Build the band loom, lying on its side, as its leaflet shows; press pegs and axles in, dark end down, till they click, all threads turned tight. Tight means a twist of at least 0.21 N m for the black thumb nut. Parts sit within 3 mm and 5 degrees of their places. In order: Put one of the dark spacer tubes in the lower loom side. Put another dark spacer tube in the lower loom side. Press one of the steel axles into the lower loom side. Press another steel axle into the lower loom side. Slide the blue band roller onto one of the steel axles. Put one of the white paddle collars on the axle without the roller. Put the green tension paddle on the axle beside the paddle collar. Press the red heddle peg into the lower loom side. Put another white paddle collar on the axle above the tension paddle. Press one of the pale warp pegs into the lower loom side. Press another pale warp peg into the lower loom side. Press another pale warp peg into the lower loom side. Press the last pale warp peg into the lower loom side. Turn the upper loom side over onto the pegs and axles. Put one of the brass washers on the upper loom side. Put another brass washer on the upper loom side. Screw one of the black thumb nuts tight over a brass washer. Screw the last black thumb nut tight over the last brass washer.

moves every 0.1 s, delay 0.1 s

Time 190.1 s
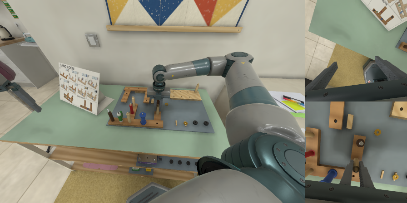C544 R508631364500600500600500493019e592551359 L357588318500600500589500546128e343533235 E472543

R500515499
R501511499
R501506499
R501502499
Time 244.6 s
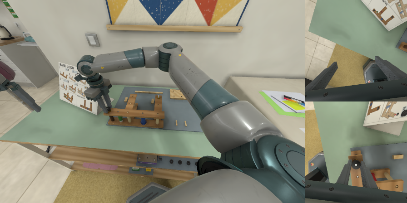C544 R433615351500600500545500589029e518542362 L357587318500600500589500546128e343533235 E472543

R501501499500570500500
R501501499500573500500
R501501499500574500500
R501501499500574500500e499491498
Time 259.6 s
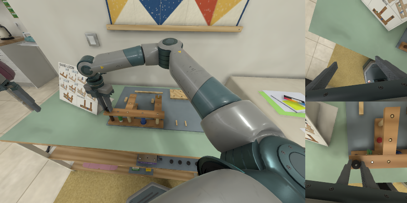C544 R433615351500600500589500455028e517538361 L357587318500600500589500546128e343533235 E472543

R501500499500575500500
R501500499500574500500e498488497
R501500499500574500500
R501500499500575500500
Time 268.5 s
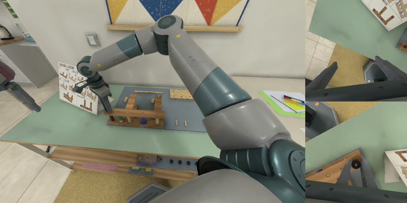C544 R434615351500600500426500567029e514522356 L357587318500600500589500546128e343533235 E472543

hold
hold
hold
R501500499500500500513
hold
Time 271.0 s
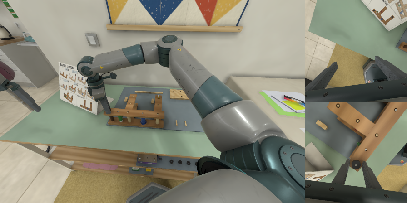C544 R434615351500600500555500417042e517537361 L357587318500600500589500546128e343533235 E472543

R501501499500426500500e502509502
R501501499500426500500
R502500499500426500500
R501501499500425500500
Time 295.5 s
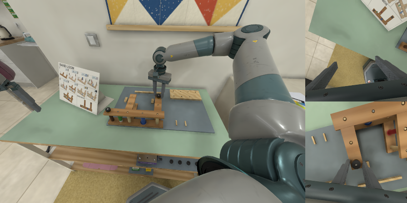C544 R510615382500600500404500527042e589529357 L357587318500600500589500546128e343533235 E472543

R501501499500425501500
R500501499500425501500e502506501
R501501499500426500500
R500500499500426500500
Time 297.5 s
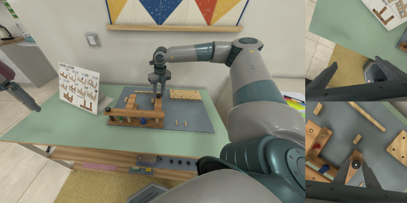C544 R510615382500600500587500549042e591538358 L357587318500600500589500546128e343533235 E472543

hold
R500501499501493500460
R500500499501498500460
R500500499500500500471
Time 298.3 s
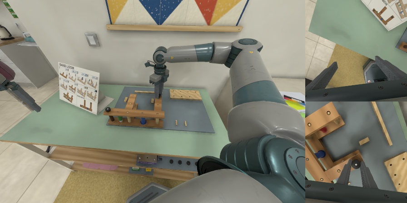C544 R510615382500600500566500575029e591539358 L357587318500600500589500546128e343533235 E472543

R500501499500556500500
R500501499500567500500
R500501499500572500500e500493499
R500501499500574500500
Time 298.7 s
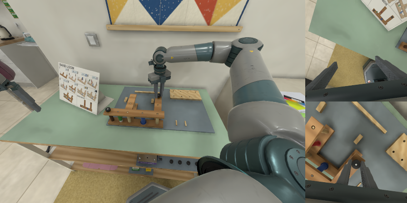C544 R510615382500600500596500528029e591537358 L357587318500600500589500546128e343533235 E472543

R501501499500575500500
R501501500500575500500
R501501499500575500500e499494499
R501501499500575500500
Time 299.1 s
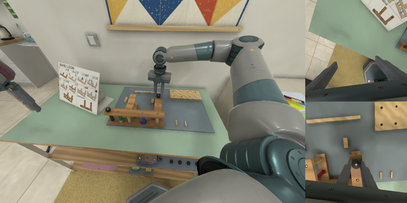C544 R510615382500600500591500460029e590536358 L357587318500600500589500546128e343533235 E472543

R501501499500575500500
R501501499500574500500e499493499
R501501499500574500500
R501501499500574500500
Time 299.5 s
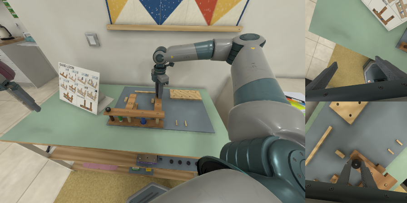C544 R510615382500600500525500403029e590534357 L357587318500600500589500546128e343533235 E472543

R501501499500575500500e499493499
R501501499500575500500
R501501499500575500500
R501501498500575500500e498493499
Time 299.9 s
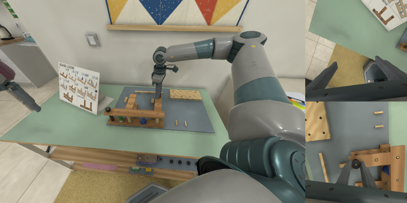C544 R510615382500600500456500410029e590532357 L357587318500600500589500546128e343533235 E472543

R501501498500575500500
R501501498500575500500
R501501498500575500500e497492499
R501501498500574500500
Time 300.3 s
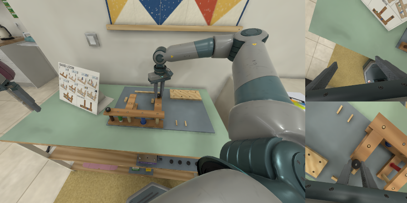C544 R510615382500600500405500470029e589530357 L357587318500600500589500546128e343533235 E472543

R501501498500574500500
R501501498500574500500e497491499
R501501498500575500500
R500501498500575500500
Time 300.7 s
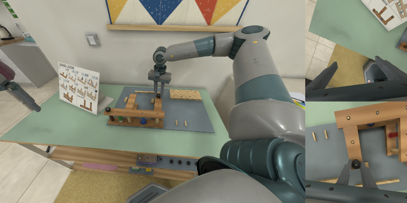C544 R510615382500600500417500556029e588527356 L357587318500600500589500546128e343533235 E472543

R500501498500561500500e497492499
R500500498500539500500
hold
hold
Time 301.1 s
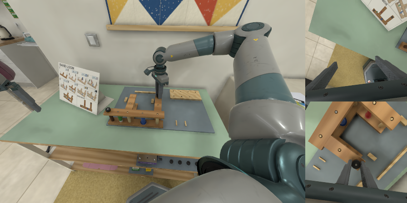C544 R510615382500600500462500593029e588526356 L357587318500600500589500546128e343533235 E472543

hold
hold
R500500499500500500513
hold
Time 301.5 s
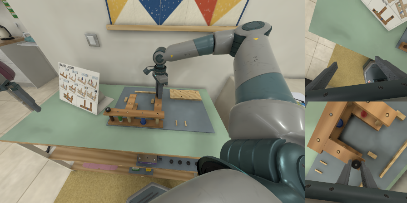C544 R510615382500600500468500595031e588526356 L357587318500600500589500546128e343533235 E472543

hold
R500501499500486500500
R501501499500464500500
R501501499500444500500e502506501
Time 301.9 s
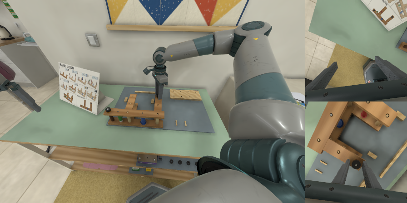C544 R510615382500600500466500594042e588526356 L357587318500600500589500546128e343533235 E472543

R501501499500432500500
R500500499500428500500
R500500499500426500500e502507501
R500500499500425500500
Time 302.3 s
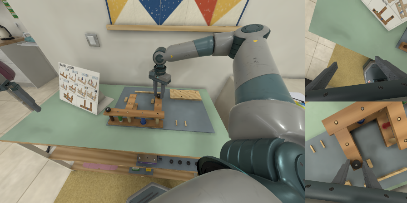C544 R510615382500600500416500554042e588528356 L357587318500600500589500546128e343533235 E472543

R501501499500425500500
R500501500500425501500e502507501
R501501500500426501500
R501500499500426500500
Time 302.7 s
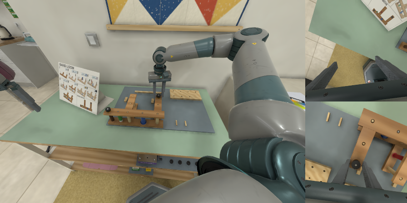C544 R510615382500600500405500467042e589531357 L357587318500600500589500546128e343533235 E472543

R500500499500426500500e501505501
R500500499500425500500
R500500499500425500500
R500501499500425500500e501505501
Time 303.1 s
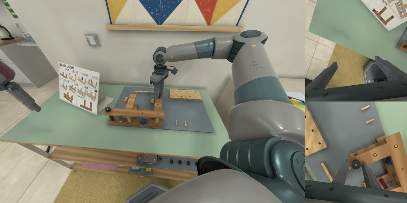C544 R510615382500600500449500414042e590532357 L357587318500600500589500546128e343533235 E472543

R501501499500425500500
R500501500500425500500
R501500499500426500500e501505501
R501501499500426500500
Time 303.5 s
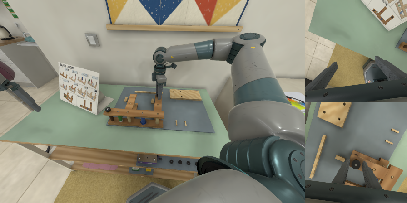C544 R510615382500600500537500407042e590535357 L357587318500600500589500546128e343533235 E472543

R501500499500426500500
R501501499500425500500e499504501
R500500499500425500500
R500501499500425500500
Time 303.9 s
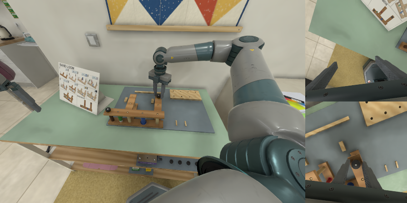C544 R510615382500600500592500462042e591536357 L357587318500600500589500546128e343533235 E472543

R500500499500426500500e500505501
R501501499500426500500
R500500500500426500500e499503501
R500501499500439500500
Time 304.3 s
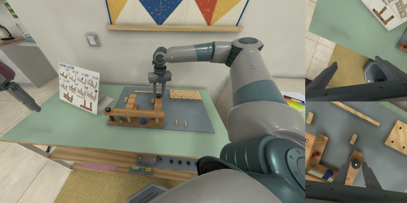C544 R510615382500600500592500540042e591538358 L357587318500600500589500546128e343533235 E472543

R500501499500461500500
hold
R501500499501493500460
R501500499501498500460
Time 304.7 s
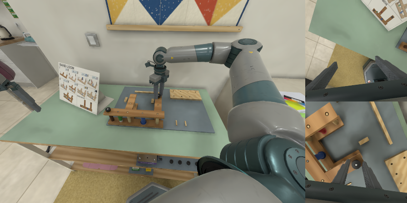C544 R510615382500600500567500575042e591539358 L357587318500600500589500546128e343533235 E472543

R501500499500499500466
R500500499500500500500
hold
R500500499500514500500
R500500499500536500500e498495500
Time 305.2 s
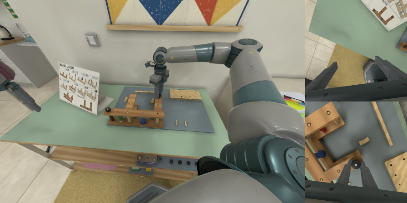C544 R510615382500600500566500575029e591539358 L357587318500600500589500546128e343533235 E472543

R500500499500556500500
R500500499500568500500
R501500499500572500500e500494499
R501500499500574500500
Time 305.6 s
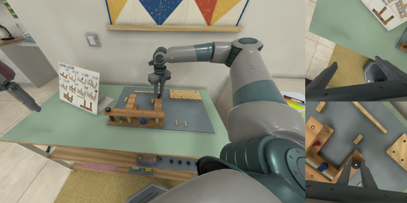C544 R510615382500600500596500528029e591538358 L357587318500600500589500546128e343533235 E472543

R501500499500574500500
R501500499500575500500e497495500
R501500499500575500500
R501500499500575500500e498492499
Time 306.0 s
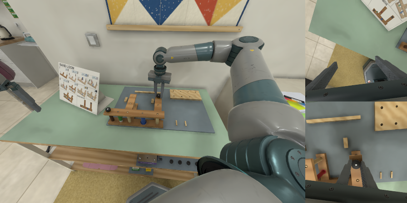C544 R510615382500600500587500451029e590536357 L357587318500600500589500546128e343533235 E472543

R501500499500575500500
R501500499500575500500
R501500499500575500500e499493499
R501500499500574500500
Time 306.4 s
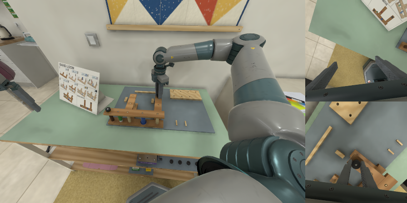C544 R510615382500600500534500406029e590534357 L357587318500600500589500546128e343533235 E472543

R501500499500574500500
R501500499500574500500e499493499
R501500499500575500500
R501500499500575500500
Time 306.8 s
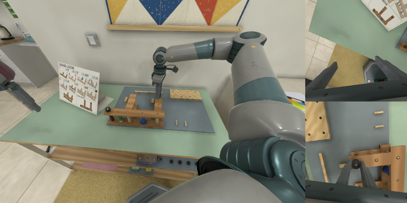C544 R510615382500600500448500415029e590532357 L357587318500600500589500546128e343533235 E472543

R501500499500575500500e497492499
R501500499500575500500
R501500499500575500500
R501500498500575500500e497492499
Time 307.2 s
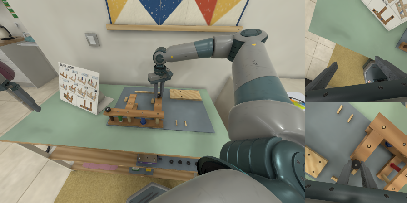C544 R510615382500600500405500469029e589530357 L357587318500600500589500546128e343533235 E472543

R501500498500575500500
R501500498500574500500
R501500498500574500500e497491499
R500500499500574500500
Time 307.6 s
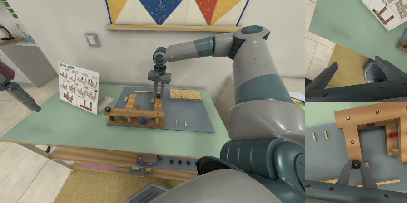C544 R510615382500600500417500556029e588528356 L357587318500600500589500546128e343533235 E472543

R500500499500561500500
R500500499500539500500
R500500499500519500500
hold
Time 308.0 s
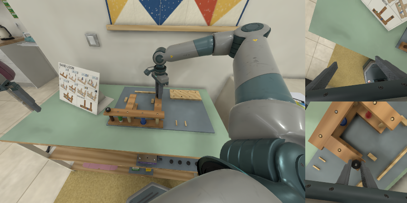C544 R510616382500600500464500593029e588527356 L357587318500600500589500546128e343533235 E472543

hold
hold
R500500499500500500513
hold
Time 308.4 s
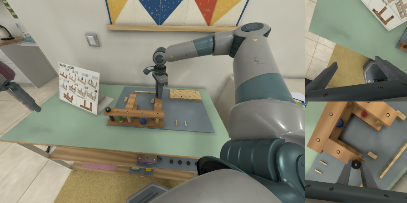C544 R510616382500600500467500595029e588526356 L357587318500600500589500546128e343533235 E472543

hold
R501501499500486500500
R501501499500465500500e501502500
R501501499500444500500
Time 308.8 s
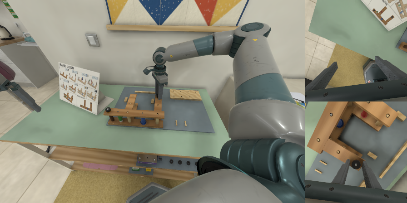C544 R510615382500600500462500592042e588527356 L357587318500600500589500546128e343533235 E472543

R501500499500433500500
R500500499500428500500e502506501
R500500499500426501500
R501501499500425500500
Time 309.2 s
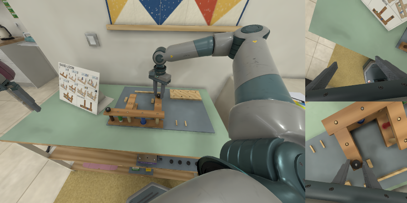C544 R510615382500600500416500554042e588528356 L357587318500600500589500546128e343533235 E472543

R501501499500425500500e502506501
R501500500500425500500
R500500499500426500500
R500501499500426500500e502506501
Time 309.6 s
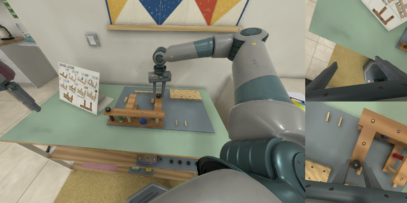C544 R510615382500600500403500477042e589530357 L357587318500600500589500546128e343533235 E472543

R500501499500426501500
R500501499500425501500
R500500499500425500500e501505501
R501501499500425500500
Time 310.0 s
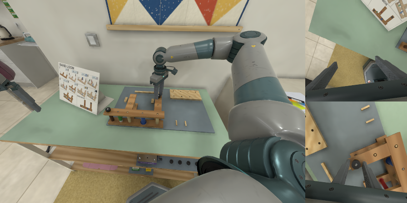C544 R510615382500600500458500409042e590533357 L357587318500600500589500546128e343533235 E472543

R501500500500425500500
R501500499500426500500e500505501
R501501499500426500500
R500500499500426500500e499503501
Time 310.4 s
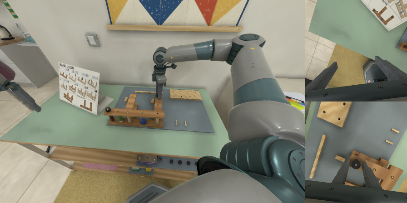C544 R510615382500600500527500404042e590535357 L357587318500600500589500546128e343533235 E472543

R500500499500425500500
R500500499500425500500
R501501499500425500500e499504501
R501501499500425500500
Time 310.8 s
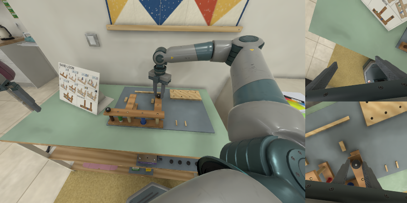C544 R510615382500600500592500462042e591537358 L357587318500600500589500546128e343533235 E472543

R501501499500426500500
R500500499500426500500e499503501
R500500500500426500500
R500500500500439500500
